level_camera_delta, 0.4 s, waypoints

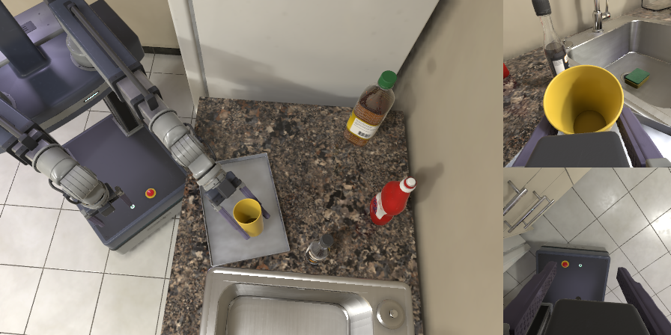R -383 1023 301, 0 100 0, -76 0 -65, 80. L 10 886 233, 66 42 -62, -69 1 -72, 59. Camera 1882, 0 92 40, 100 0 0

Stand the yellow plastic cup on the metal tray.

R500500500 L451528477511505511492
